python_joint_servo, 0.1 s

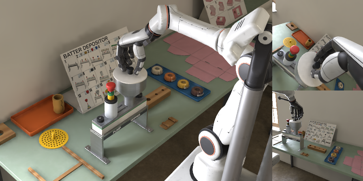R joints 16 -19 117 2 58 -45, 508 -57 356, 0 0 -100, 99 11 0, 31, tips 21 40 177, 30 92 179, 6 93 178, -18 93 173, -39 96 155. Torso joints 494. Base. Camera -334 1040 1276, 48 -65 -60, -79 -61 3
arm.servo_j([0.284, -0.340, 2.039, 0.041, 1.005, -0.793])
arm.gripper.move(0.031)
arm.move_thumb(0.021, 0.040, 0.177)
arm.move_index(0.030, 0.092, 0.179)
arm.move_middle(0.006, 0.093, 0.178)
arm.move_ring(-0.018, 0.093, 0.173)
arm.move_little(-0.039, 0.096, 0.155)
torso.move(0.494)
base.move(0.000, 0.000, 0.000)

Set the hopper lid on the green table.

arm.servo_j([0.285, -0.342, 2.049, 0.048, 0.993, -0.794])
arm.gripper.move(0.012)
arm.move_thumb(0.021, 0.050, 0.177)
arm.move_index(0.030, 0.082, 0.178)
arm.move_middle(0.006, 0.084, 0.178)
arm.move_ring(-0.018, 0.085, 0.173)
arm.move_little(-0.039, 0.088, 0.155)
